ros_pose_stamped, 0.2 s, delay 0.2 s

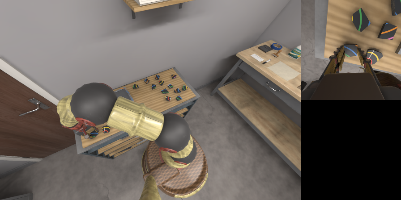R 409 452 42, 1 0 -100, 30 -95 0, 45. Base. Camera 37 168 869, 46 -23 -86, -44 -90 1
pose: {position: {x: 0.4087, y: 0.4522, z: 0.0421}, orientation: {x: 0.988, y: 0.154, z: 0.003, w: 0.002}}
gripper: {position: 0.0451}
base: {forward: 0.0000, left: 0.0000, turn_left: 0.000}

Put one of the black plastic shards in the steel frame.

pose: {position: {x: 0.4293, y: 0.4278, z: 0.0749}, orientation: {x: 0.988, y: 0.154, z: 0.003, w: 0.002}}
gripper: {position: 0.0392}
base: {forward: 0.0000, left: -0.0001, turn_left: 0.000}
